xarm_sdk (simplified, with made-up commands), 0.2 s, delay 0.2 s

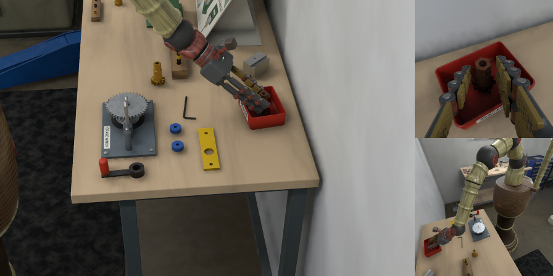R 844 -66 51, 61 -52 -60, -64 -77 0, 38. Camera 69 -1293 1181, 34 67 -66, 90 -44 1
arm.set_servo_cartesian([843.7, -66.1, 51.4, 179.6, -53.2, -39.6])
arm.set_gripper_position(247)

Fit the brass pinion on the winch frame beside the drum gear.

arm.set_servo_cartesian([838.4, -61.7, 70.2, 179.7, -53.2, -39.6])
